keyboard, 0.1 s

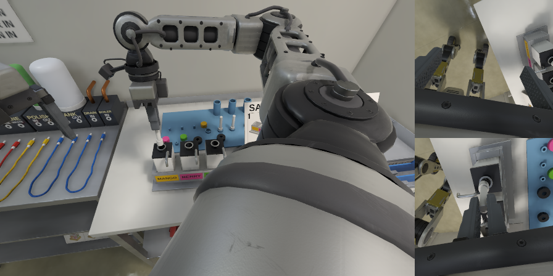R -137 298 345, 1 99 -14, -13 14 98, 11. L -272 205 162, 0 100 0, 49 0 87, 110. Base. Head -61 46. Camera 540, 0 72 70, 100 0 0

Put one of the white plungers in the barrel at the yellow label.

R> f6 w1 q1 x11
